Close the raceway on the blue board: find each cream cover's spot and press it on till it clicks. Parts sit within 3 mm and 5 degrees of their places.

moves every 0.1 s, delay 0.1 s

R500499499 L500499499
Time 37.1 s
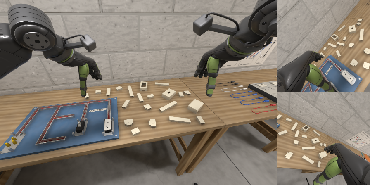C537 R554546326500600499517501599096t515488623i521606624m504606625r487607622l472604602e613526267 L455555337500600499483499401096t515512623i521394624m504394625r487393622l472396602e385540290

Lm500502500
Li498500500m500519499r500511501l500502501
Li496500500m500544485r500542494l502524507
Li495500500m502555462r502563467l506554496
Lm502541456r503551448l507561468
Li498500500m502518469l505539455
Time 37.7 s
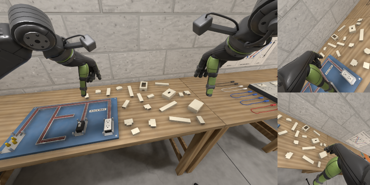C537 R554546326500600499517501599096t515488623i521606624m504606625r487607622l472604602e613526268 L455555337500600499483499401076t515512623i517395624m505447599r488449603l476437606e385540290

Ll501511465
Lm500501494l500499484
Lt500499500i500501500m500500495r500499495l500499494
R504496503500501500500 L507497499t500488501i500511501l501500497
R509491509500502500500 L517493499500501499500t500486501i500512501
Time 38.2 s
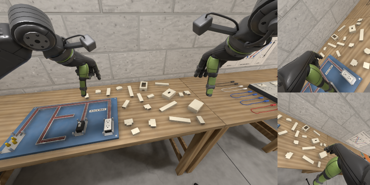C537 R555546327500600499517501598096t515488623i521606624m504606625r487607622l472604602e613526268 L456555337500600499483499401066t515509624i516399625m506456575r490460567l479461561e386540291

R518489521500505500500 L532491499500503499500t500485501i500515501
R527491534501508500500 L546493499500504498500t500487500i500514500
R533496542501509500500 L557495500500505497500t500487500i500513500
R534500544501509500500 L562497499500506497500t500487500i500512500e540486527
R528504537501508500500 L563498497501506497500t500499500i500501500
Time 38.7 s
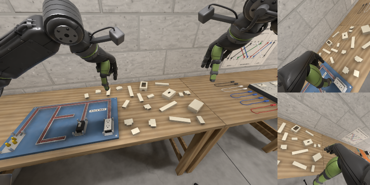C537 R567543343500600499528501596096t515488623i521606624m504606625r487607622l472604602e610526270 L477552337504600498477499403036t515488624i516419625m506456574r490460566l479461560e398536301

R520507525501506500500 L562498495501506496500t501484498i501516498m500500499r500500498l500499498
R511506513 L562499491500506496500t500498500i500504500m501500500r500500499l500500499
L561499489500506496500t499497500i499503500m500500501
L561499485500507496500t501489498i501511498m500500499e546492512
L559499480500508496500t500499500i500499500m499500500r500500501l500500501
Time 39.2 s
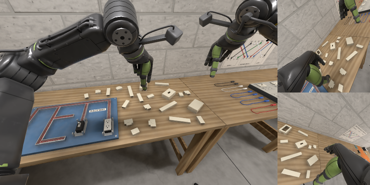C537 R574546352500600499535501594096t515488623i521606624m504606625r487607622l472604602e608528273 L511552333510600497466501406023t515480624i515428625m506457574r490460565l479461559e422530312

L555499473500508495500t500502500
L551499467499508495500i499492501m500500501
L544499458499508495500
L536499451499509495500e529494498
L527499444499509494500
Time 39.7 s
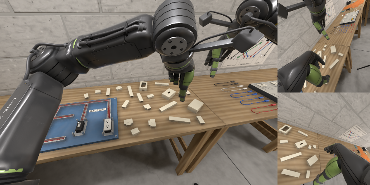C537 R574546352500600500535500594096t515488623i521606624m504606625r487607622l472604602e608528273 L539552315517598494452503412023t515480624i516427625m506457574r490460566l479461560e445527315

L518499441498508495500
L512501438498508496500
L508503438498508496500
L504515444498507496500
L501532452499505497500e518505499
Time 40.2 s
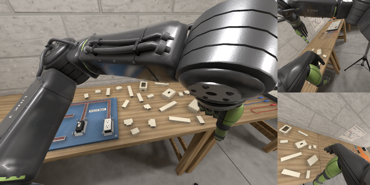C537 R574545352500600500535500594096t515488623i521606624m504606625r487607622l472604602e608528273 L548555281524596488439505421023t515480624i515427625m506457574r490460566l479461560e460524312

L500547464499504498500e515507500
L500555473499504498500e511497496
L499558482e512504499
L498558488499501500500e517519503
L498550493
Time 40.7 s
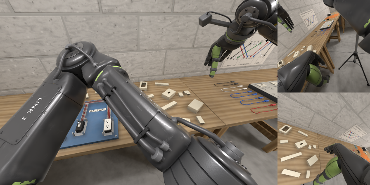C537 R574546352500600500535500594096t515488623i521606624m504606625r487607622l472604602e608528274 L548581268526596485435506424023t515480624i515427625m506457574r490460566l479461560e466525311

L499538497
L499523498
L498509499
hold
hold
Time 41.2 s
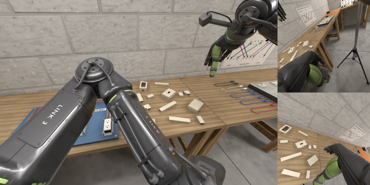C537 R574545352500600500535500594096t515488623i521606624m504606625r487607622l472604602e608528273 L548596266525595484435505424023t515480624i515427625m506457574r490460566l479461560e471534313

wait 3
R498498499 L499498499
hold
hold
R498498499
hold
B501499501
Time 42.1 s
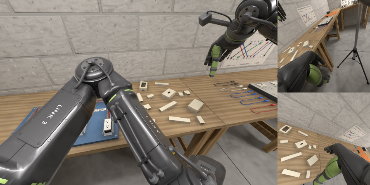C537 R573545352500600500535500594096t515488623i521606624m504606625r487607622l472604602e608528274 L548595266525596485435505424023t515480624i515427625m506457574r490460566l479461560e471534313

B505495508
L499499499 B514489520
B524481534
B533474546
B541468557
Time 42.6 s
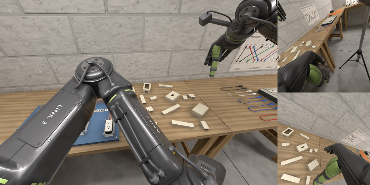C536 R574544353500600500535500594096t515488623i521606624m504606625r487607622l472604602e608528272 L548595267526595485435505424023t515480624i515427625m506457574r490460566l479461560e473534313

B547464565
B550461571
B552461573
B552462572
B550463569
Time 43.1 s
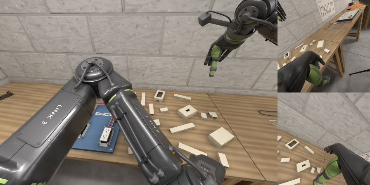C537 R573545353500600500535500594096t515488623i521606624m504606625r487607622l472604602e605528269 L547595266525596485435505424023t515480624i515427625m506457574r490460566l479461560e470534312

B545466563
B539470555
B531475545
B523481534
B514489520
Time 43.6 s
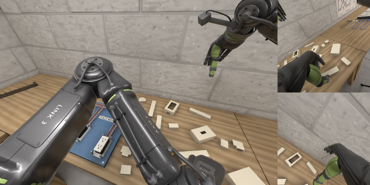C537 R573545352500600500535500594096t515488623i521606624m504606625r487607622l472604602e606527270 L547595265525595484435505424023t515480624i515427625m506457574r490460566l479461560e470534311

hold
hold
hold
hold
hold
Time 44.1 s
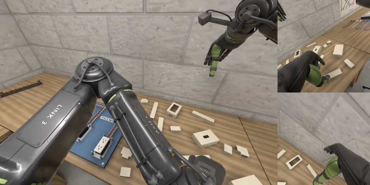C537 R573544352500600500535500594096t515488623i521606624m504606625r487607622l472604602e608527274 L547595266526595485435505424023t515480624i515427625m506457574r490460566l479461560e472534313

hold
hold
hold
hold
hold
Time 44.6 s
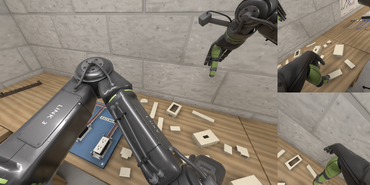C537 R573545352500600500535500594096t515488623i521606624m504606625r487607622l472604602e608528274 L548595266525595484435505424023t515480624i515427625m506457574r490460566l479461560e471534313

L501502501e500506502
L503508502e502518504
L502524502e504540507
L501538501e504559508
Re500498500 L500537500e501558505
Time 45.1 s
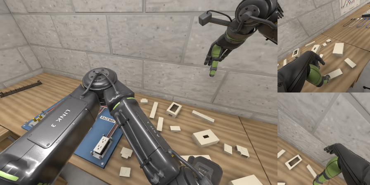C537 R573545352500600500535500594096t515488623i521606624m504606625r487607622l472604602e608528274 L549605267525595484435505424023t515480624i515427625m506457574r490460566l479461560e473550315

L499528499e499542501
L498515499e498523500
hold
hold
hold
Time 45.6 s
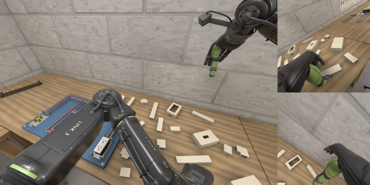C537 R573545352500600500535500594096t515488623i521606624m504606625r487607622l472604602e608527273 L549613267526595485435505424023t515480624i515427625m506457574r490460566l479461560e472562315

L498504498e498508501
L498509497500501499500e498515499
L498511497e497518499
L498510498t500496500i500504500e496518499
L499508499e496517499
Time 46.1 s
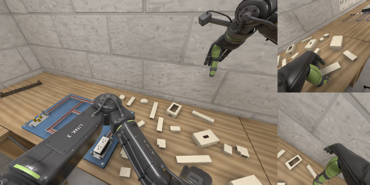C537 R573545352500600500535500594096t515488623i521606624m504606625r487607622l472604602e608527273 L549616266526595484435505425023t515480624i515427625m506457574r490460566l479461560e472566315

R499499499 L499505500t500496500e497514498
Lt500496500i500504500
hold
Lt500497500i500504500
L499499499t500497500i500504500
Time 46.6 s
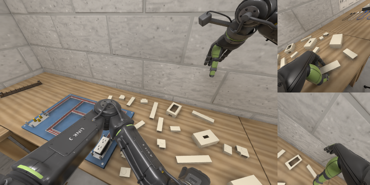C537 R573545352500600500535500594096t515488623i521606624m504606625r487607622l472604602e608527273 L549618266526595484435505425013t515473624i516434625m506457574r490460566l479461560e470572315

Lt500497500
Lt500501500i499500500
Lt500496499i500504499m500500499r500500499l500500499
Lt500492498i501509498m500500497r500500497l500500497
L499497499t501489497i502511497l501500497
L499488499m500500497r500500497e499503500
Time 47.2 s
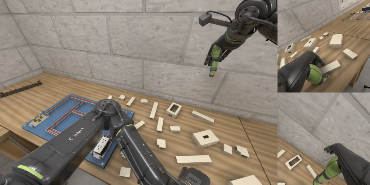C537 R573545352500600500535500594096t515488623i521606624m504606625r487607622l472604602e608527273 L549618266526595484435505425011t515472624i516435625m506457572r490460564l479461558e470572315

L497476502t501488497i501511497m500500497r500500497l501499497e495508500
L488468516499498500500m500500497e480504505
L478467531500497500500m500500497r500500497l500500498e463492512
L470476544500497500500m500500497r500500497l500500498
L465488550500497500500e434497508
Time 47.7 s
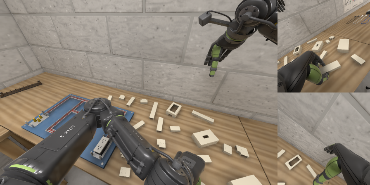C537 R573545352500600500535500594096t515488623i521606624m504606625r487607622l472604602e607527274 L541604279527595485437505422011t515472624i515436625m506456567r491460560l479460554e456571318

L462495554500497500500m500500497r500499497l500499498e427503501
L461498554500496500500e430501494
L461499552500496500500e433495489
L460499551500496500500m500499498r499499499l500499499
L459498551501496500500
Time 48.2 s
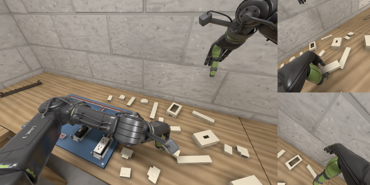C537 R574545352500600500535500594096t515488623i521606624m504606625r487607622l472604602e608528273 L523604305527595486442505419011t515472624i515436625m506456564r491459557l479459552e426571317

L457499550501496500500
L455499549500496500500r500499499
L454499547500496500500
L453499545500496500500e465491476
L451499543501496500500e469490476
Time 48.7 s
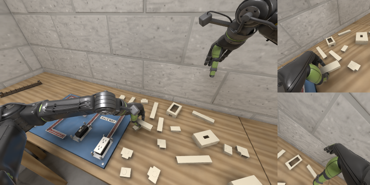C537 R574545352500600500535500594096t515488623i521606624m504606625r487607622l472604602e608528273 L498604334528595488448505414011t515472624i515436625m506455563r490458556l478459551e396566302

L449498540501496500500
L447498539500496500500
L446499537500496500500
L445499534501496500500
L444499532501495500500
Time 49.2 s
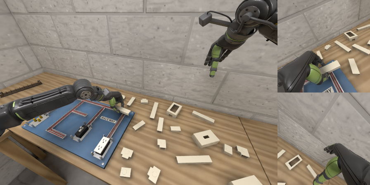C537 R574545352500600500535500594096t515488623i521606624m504606625r487607622l472604602e608528273 L472604354530595491454505411011t515472624i515436625m506455563r490458556l478459551e386564292

L443498530500495500500
L442499528500496501500
L441499527500496501500
L443502526501496500500e497499496
L449505522501497500500e500500501
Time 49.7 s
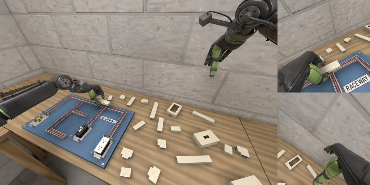C537 R574545352500600500535500594096t515488623i521606624m504606625r487607622l472604602e609528273 L438604372531595493463506407011t515472624i515436625m506455563r490458556l478459551e380563285

L464511515501498501500e501503501
L482515507500499501500e502504502
L495511502
hold
hold
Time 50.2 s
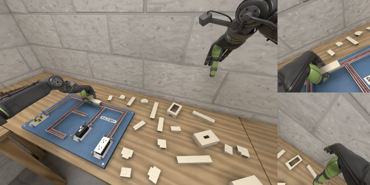C537 R574545352500600500535500594096t515488623i521606624m504606625r487607622l472604602e609527273 L428610377530595494464505407011t515472624i515436625m506455563r490458556l478459551e381564285

hold
Lt500489498r500499500
hold
L502498498
hold
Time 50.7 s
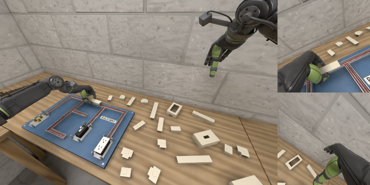C537 R574545352500600500535500594096t515488623i521606624m504606625r487607622l472604602e609527273 L428610377530595494464505407011t515472624i515436625m506455563r490457556l478459551e381564285

hold
hold
L502499500499499500500
L503500501497499500500
L503503500
L501506499
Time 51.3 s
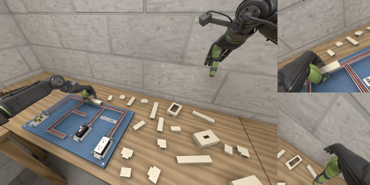C537 R574545352500600500535500594096t515488623i521606624m504606625r487607622l472604602e609527273 L429610377530595492465503406011t514472624i515436625m506455563r490457556l478459551e381564286

L501506499
L501504499
L501502499
L501501499
L501500499
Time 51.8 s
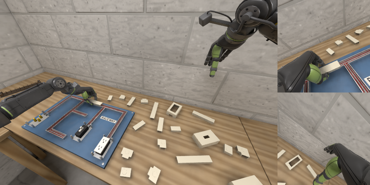C537 R574545352500600500535500594096t515488623i521606624m504606625r487607622l472604602e609527273 L429613377530595492465503406011t514472624i515436625m506455563r490457556l478459551e382565287

hold
hold
hold
L500502499t502479493i503520493m500500501
L500506499t504468486i506531486r500500501
L500510499t504464484i506534484
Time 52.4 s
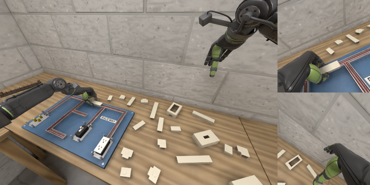C537 R574545352500600500535500594096t515488623i521606624m504606625r487607622l472604602e609527273 L429615377530595492465503406010t515471624i515436625m506455563r490457556l478459551e382566287

L500512499t504464484i507535483r499500500
L500515499m500500499
L501517499
L501517499t504464484r500500499
hold
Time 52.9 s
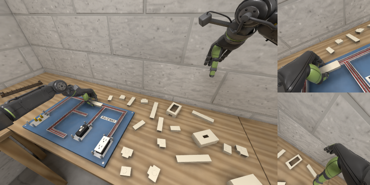C536 R574545353500600500535500594096t515488623i521606624m504606625r487607622l472604602e608528275 L428616379531595493466505406009t515470624i516436625m506455563r489457557l478459551e382567288

hold
L501509499
L501502499t503472490i505527489
L501500499t501490497i501510497
L501499499t500501500i500499500
Lt500502499i500497500
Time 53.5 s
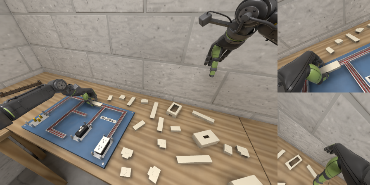C537 R574545353500600500535500594096t515488623i521606624m504606625r487607622l472604602e608528273 L429616377530595492465503406011t515472624i515436625m507456563r490457556l478459551e382566287

L501497498t500499500i500499500
L502488498t501501500i501498500
L507479499500498501500t501509500i501491500m500501503r500501502l500501501
L525478501501494503500t500511500i500489500m500501506r500502504l501503503
L544483503502490505500t500508500i500493500m500500507r500501503l501502505
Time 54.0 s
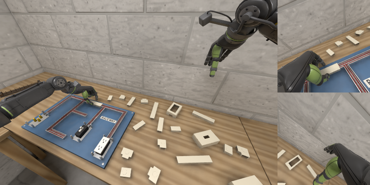C537 R574545352500600500535500594096t515488623i521606624m504606625r487607622l472604602e609527273 L433610377529596493469502405024t515480624i516427625m506457566r490458558l478460552e382564287

L556490504502487506500t499502500i499498500m500500506r500501506l500501503e515493520
L561495505502485506500m500500505l500500502e524493529
L563498505502485507500t500499500m500500504r500501505l500500502e532499533
L563498505502485507500r500500502e541501537
L562499505501484507500r500500502l501500502e549499538
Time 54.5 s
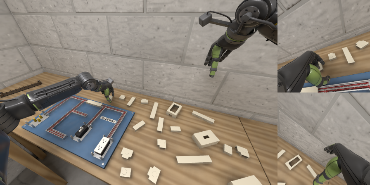C537 R574546352500600500535500594096t515488623i521606624m504606625r487607622l472604602e609528273 L464608380517598502493503400027t515482624i515424625m506456574r490460565l478461557e396563303

L561499505501484507500l501500502e557498537
L562497505501485507500e565496534
L561499505500485507500l500500502
L559501505500486506500l500500501
L553504504500488505500
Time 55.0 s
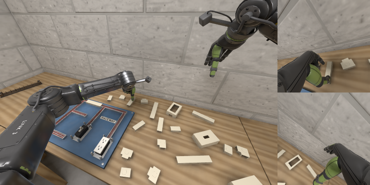C537 R574545352500600500535500594096t515488623i521606624m504606625r487607622l472604602e608527273 L493608383504600505518504402027t515482624i515424625m506456574r490460566l479461559e423561317

L537509502500492504500
L519513501500495503500
L505509500
L500502499
hold
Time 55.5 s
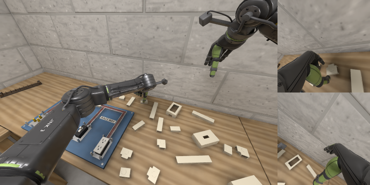C537 R574545352500600500535500594096t515488623i521606624m504606625r487607622l472604602e608527273 L507612384498600505529505404027t515482624i515424625m506456574r490460566l479461560e446563320

hold
hold
hold
L498500499
hold
hold
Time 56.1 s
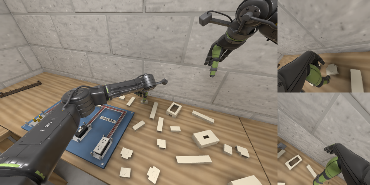C537 R574545352500600500535500594096t515488623i521606624m504606625r487607622l472604602e608527273 L507613384498600505529505404027t515482624i515424625m506456574r490460566l479461560e446563320

hold
L498504500
L498509501500500499500
L498512500e499504499
L499511499t500496500i500504500
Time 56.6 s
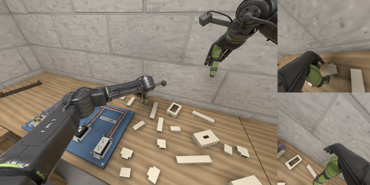C537 R574545352500600500535500594096t515488623i521606624m504606625r487607622l472604602e608527273 L506616385499600505529505404027t515482624i515424625m506456574r490460566l479461560e446564320

L500508499
L500505499t500496500i500504500
Lt500496500i500504500
Li500504500
Lt500497500i500504500
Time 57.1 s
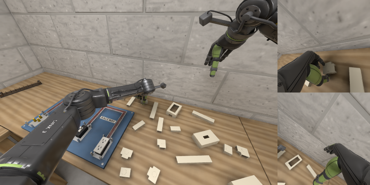C537 R574545352500600500535500594096t515488623i521606624m504606625r487607622l472604602e608527273 L506619384499600505529505404019t515477624i515430625m507456574r490460566l479461560e446566320

Lt500497500i500504500
Lt500496500i500504500
Lt500498500i500502500
Lt500494498i501507498m500500498r500500498l500499498
Lt501489497i502511497m500500497r500500497l501500497
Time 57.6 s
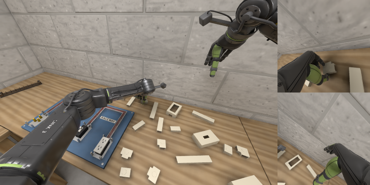C537 R574545352500600500535500594096t515488623i521606624m504606625r487607622l472604602e608527273 L506619384499600505529505404016t515475625i515432626m507456574r490460566l478461559e446566320

L499497499i502511497m500500497l501499497
L498488499500501500500t500488497i501511497m500500497r500500497l501499497
L496476498500502500500m500500497r500500497
L483466495500509500500m500500497l500500498
L467464493500517500500t501489498m500500497r500500497l500500498
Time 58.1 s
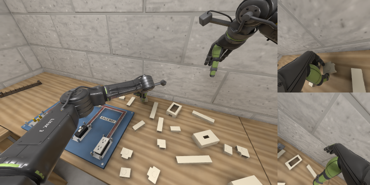C537 R574545352500600500535500594096t515488623i521606624m504606625r487607622l472604602e608527273 L505612384499600505526505404014t515474624i515433625m507456569r490460561l479460555e445563320

L449474490500525500500e429489488
L439488488500531500500m500500497r500499497l500499498e419495477
L434497486499534500500e421501468
L435499486499534500500m500500497r500499498l500499498e431503463
L439500487499533500500e444503462
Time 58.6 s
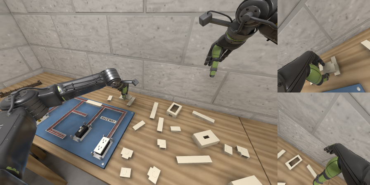C537 R574545352500600500535500594096t515488623i521606624m504606625r487607622l472604602e609528273 L474604378502600505469505405015t515474624i515433625m507456564r490459558l478459552e402559307

L441499488500532499500e455500464
L443499488500531500500m500499499r500499499e467501470
L444500488500530500500
L443499488499531500500
L439499488499533501500
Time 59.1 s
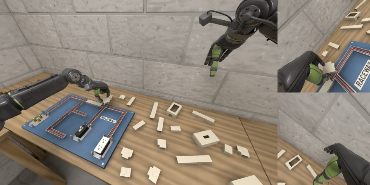C537 R574545352500600500535500594096t515488623i521606624m504606625r487607622l472604602e609527273 L442604373504600502422505437015t515474624i515433625m507455563r490458556l478459551e385561292

L438499487500535500500
L437499486500535500500
L441501486500533501500
L448502488500530501500
L457505490499526501500
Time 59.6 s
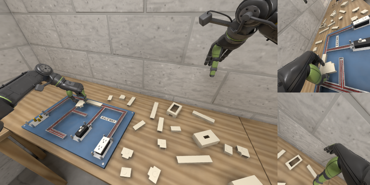C537 R574545352500600500535500594096t515488623i521606624m504606625r487607622l472604602e609527273 L413604367506600501401506486015t515474624i515433625m507455562r490458556l478459551e386562292

L472511492499518501500
L487515495499509501500
L496511497
hold
L502499498500501501500
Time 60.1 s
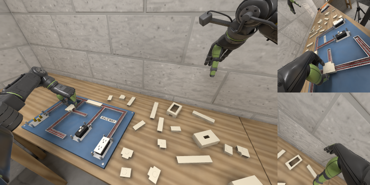C537 R574545352500600500535500594096t515488623i521606624m504606625r487607622l472604602e609527273 L401610365506600499400506508015t515474624i515433625m507455562r490458556l478459551e393562300

hold
L502498499500500501500
hold
hold
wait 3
L502498498
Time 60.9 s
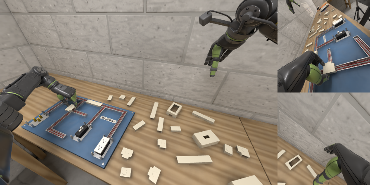C537 R574545352500600500535500594096t515488623i521606624m504606625r487607622l472604602e609527273 L402610365505600499400505508015t515474624i515433625m507455562r490458556l478459551e393562300

hold
hold
Lt499489497r499499499
L502500499499501500500
L502501499498502500500
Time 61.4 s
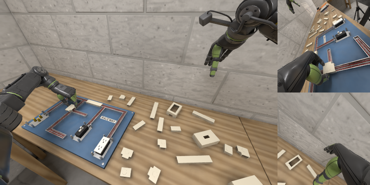C537 R574545352500600500535500594096t515488623i521606624m504606625r487607622l472604602e609527273 L402610365505600498400505508015t515474624i515433625m507455562r490457556l478459551e393562300

L502502499498502500500
L501504499
L501505499
L500504498
L501502498
